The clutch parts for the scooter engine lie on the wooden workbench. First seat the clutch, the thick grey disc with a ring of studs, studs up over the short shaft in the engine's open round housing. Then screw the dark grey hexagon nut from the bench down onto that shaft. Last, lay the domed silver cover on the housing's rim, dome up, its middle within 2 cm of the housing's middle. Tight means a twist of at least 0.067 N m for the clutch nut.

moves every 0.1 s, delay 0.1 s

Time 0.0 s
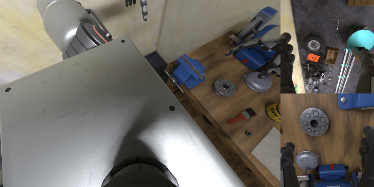C569 R614580316500600500449500586126t500425645i523574647m500574647r477574647e617535231 L497572395500600500551500414126t500576645i523426647m500426647r477426647e419522368 E559569

hold
E491497
E468489
E436478
E404467
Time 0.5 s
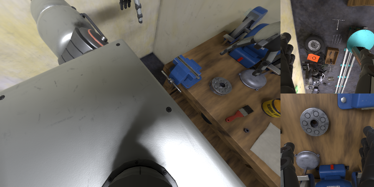C567 R608581324500600500442500582126t500425645i523574647m500574647r477574647e617535239 L485573394500600500558500418126t500576645i523426647m500426647r477426647e409523361 E555567

E379459
E364454
E363454
E376458
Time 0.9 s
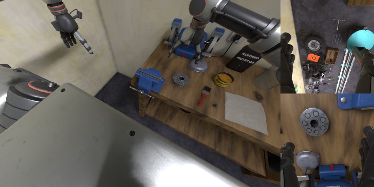C557 R549584362500600500409500542126t500425645i523574647m500574647r477574647e599538293 L408576362500600500591500458126t500576645i523426647m500426647r477426647e359526296 E525557

E402466
E436478
hold
hold
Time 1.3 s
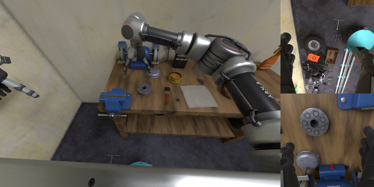C549 R493586369500600500400500503126t500425645i523574647m500574647r477574647e566541326 L364578313500600500600500497126t500576645i523426647m500426647r477426647e345528232 E501549

hold
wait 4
Ri500503499r500503499
Ri500512495r500512495
Ri500518491r500518491
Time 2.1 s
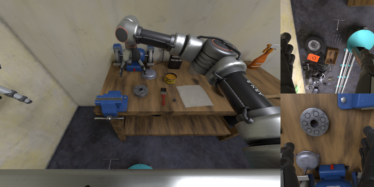C548 R489586369500600500400500500126t500425645i523574647m500574647r477574647e564541327 L362579309500600500600500500126t500576645i523426647m500426647r477426647e345529228 E500549

Ri500518490r500518490
Ri500518487r500518487
Ri500513490r500513490
hold
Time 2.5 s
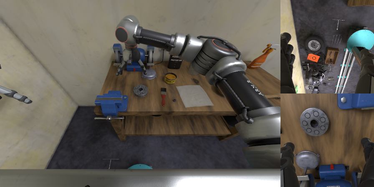C548 R489586369500600500400500500126t500424645i523595636m500574647r477595636e564541327 L362579309500600500600500500126t500576645i523426647m500426647r477426647e345529228 E500549

Ri500504496r500504496
Ri500502498r500502498
Ri500502498r500502498 Le497511502
Ri500504496r500504496 Le495521505
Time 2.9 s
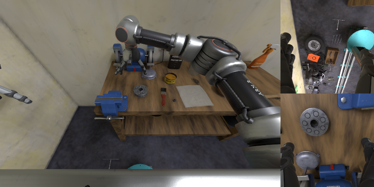C548 R489586369500600500400500500126t500424645i523600632m500574647r477600632e564541327 L362579309500600500600500500126t500576645i523426647m500426647r477426647e345529228 E500549

Le495524506
Le496523507
Ri500502498r500502498 Le497520507
Le497518505
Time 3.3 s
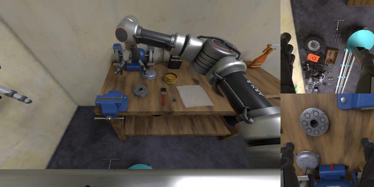C548 R489586369500600500400500500126t500424645i523600631m500574647r477600631e564541327 L362578309500600500600500500126t500576645i523426647m500426647r477426647e343538230 E500549

Le498514505
Le498512504
hold
Le498509503
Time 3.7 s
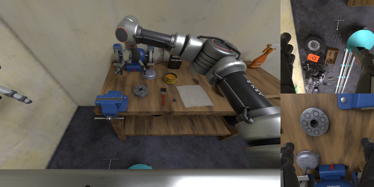C548 R489586369500600500400500500126t500424645i523600632m500574647r477600632e564541327 L362579309500600500600500500126t500576645i523426647m500426647r477426647e342545232 E500549

hold
Le499506503
hold
Re500500501 Le500507503
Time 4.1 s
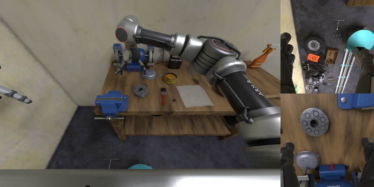C548 R489586369500600500400500500126t500424645i523600632m500574647r477600632e564541327 L362578309500600500600500500126t500576645i523426647m500426647r477426647e342547233 E500549

hold
Le499505502
hold
Re500500501 Le500506502
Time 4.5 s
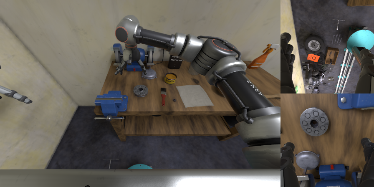C548 R489586369500600500400500500126t500424645i523600632m500574647r477600632e564541327 L362578309500600500600500500126t500576645i523426647m500426647r477426647e341550234 E500549

hold
Re500500501 Le500505502
R502501499500499500500t500504500m500496500
R506501498500497500500t500510500m500490500 L502500501
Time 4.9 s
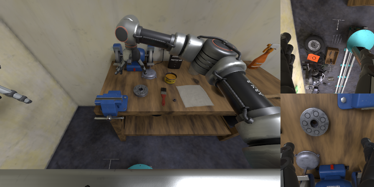C548 R489586369500600500400500500126t500424645i523600632m500574647r477600632e563541327 L362578309500600500600500500126t500576645i523426647m500426647r477426647e341551235 E500549

R513502497500493500500t500512500m500489500 L508501503500501500500
R523504495500489500500t500510499m500489499 L517501507500502500500
R530506493500485500500t500508499m500489499 L527501511500503500500
R534507491500483500500t500507500m500489500e536502497 L536502516500504500500
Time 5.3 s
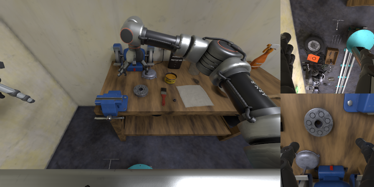C548 R495587367500600500401500490108t500436645i523600632m500562647r477600632e571542327 L366579310500600500600500498126t500576645i523426647m500426647r477426647e342551237 E500549

R535506491499483500500t500506500m500488500e537504495 L542503518500505500500
R535506491499482500500t500507500m500487498e535505494 L543503518500505500500
R534507491499482500500t500507500m500488494 L543503518500505499500e507486533
R534506491500482500500t500508500m500487488 L544503518500505499500e509483535
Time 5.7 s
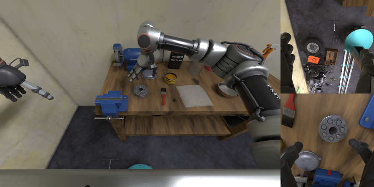C548 R510590363500600500407500464086t500443645i523600632m500547646r477600632e586544325 L383580318499600500600501491126t500576645i523426647m500426647r477426647e343547250 E500549

R534506491500482500500t500509499m500488486 L543502518500504500500
R535507491499483499500t500509498m500489490 L543503518500504500500
R535507491499483499500t500510494m500490495 L543503519501505499500
R534507491500482500500t500510491m500498499 L543503519501505499500
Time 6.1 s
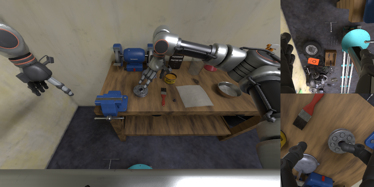C548 R525593359500600500420500440061t500452645i523600632m500531632r477600632e601547321 L402581326499600500599501485126t500576645i523426647m500426647r477426647e347541266 E500549

R534508491500482500500t500510488m500496500 L543503518500505499500e520487537
R534511491500483500500t500511488 L544503518500505499500e523487537
R532515491499484500500t500510492 L544502518500505500500
R531518491499484499500t500508496 L543503518500505500500e528489536
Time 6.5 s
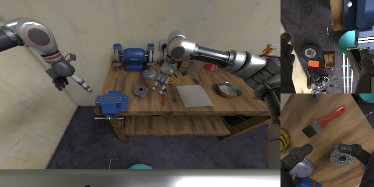C548 R539596355500600501437500422045t500464635i523600632m500526631r477600632e615551313 L419583333500600500598500478126t500576645i523426647m500426647r477426647e357535283 E500549

R531520492500484499500t500501502m500498499 L543503519501505499500e529489533
R531521492500484500500t500501502i500501499m500489495r500501499 L543503518501505499500
R529519492500486500500t500503500i500504496m500499500r500504496 L543503517500505500500
R523516494500488500500m500502501 L543503518500504500500
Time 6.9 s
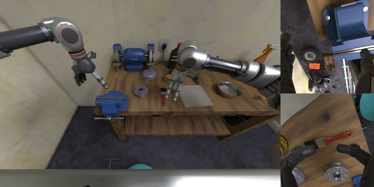C548 R554606351500600500461500408033t500471630i523599632m500522630r477599632e627555305 L441584342500600500595500470126t500576645i523426647m500426647r477426647e370532299 E500549

R516512496500491500500i500504496r500504496 L542503518501504499500
R508507498 L540503517501505499500
R503502499500499500500 L534503515500504500500e531496519
L524502511500503500500
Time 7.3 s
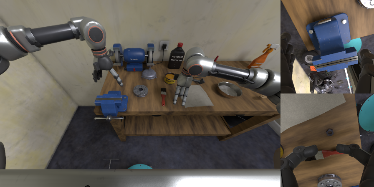C548 R561611349500600500474500404031t500474629i523599632m500523631r477599632e632558300 L457585349500600500593500464126t500576645i523426647m500426647r477426647e386531311 E500549

L515500506
hold
hold
L499500500
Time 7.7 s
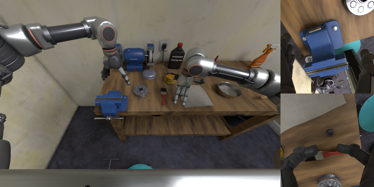C548 R562611349500600500474500403031t500475629i523599632m500523631r477599632e632558299 L467586353499600499592500460126t500576645i523426647m500426647r477426647e393530315 E500549

hold
R500502500500499500500
R500505499500497500500
R499510499500494500500
